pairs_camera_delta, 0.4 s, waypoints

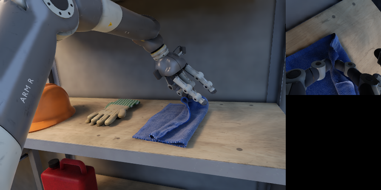R 167 -3 751, 57 76 31, 45 2 -89, 3, tips 0 -15 174, 30 94 176, 0 11 176, -30 102 174. Camera 299, -8 -96 -28

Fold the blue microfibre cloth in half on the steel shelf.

position x=+0 y=+2 z=+1 rotation rx=-0.1 ry=-0.1 rz=+0.0 grip=-3 thumb thumb_x=+0 thumb_y=+8 thumb_z=-3 index index_x=+0 index_y=+1 index_z=+0 middle middle_x=+0 middle_y=-12 middle_z=-6 ring ring_x=+0 ring_y=+5 ring_z=-4
